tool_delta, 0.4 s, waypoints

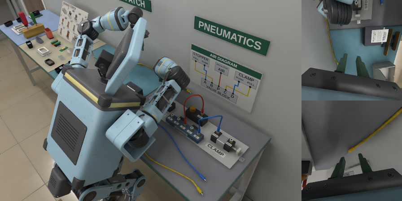R 148 985 1154, 71 70 -9, 12 0 99, 40. L -119 756 1245, 0 100 0, -89 0 -45, 27. Base. Camera 1035, -5 69 73, 100 7 0

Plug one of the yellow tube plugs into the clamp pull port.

R501498535500501500500 L500500500499500500500 B500500500
